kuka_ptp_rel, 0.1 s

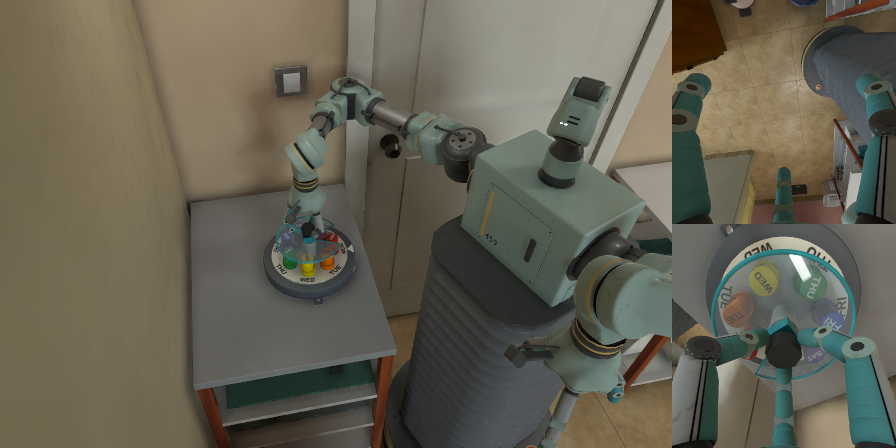R joints 71 82 -69 125 126 -114 164, 348 -410 953, 0 -1 -100, 11 -99 1, 33, tips 0 -25 145, 21 12 145, -22 13 145. L joints -14 130 42 115 -82 111 -81, 337 301 1220, 0 0 -100, 0 -100 0, 142, tips 0 82 147, 71 -41 147, -71 -41 147. Torso joints 370. Base. Camera 799 439 1930, -38 -60 -71, -85 53 0

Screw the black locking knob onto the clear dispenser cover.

R: PTP_REL {A1 -0.56, A2 -0.01, A3 0.62, A4 0.02, A5 0.02, A6 -0.11, A7 -7.61}
R: GRIP(30.5)
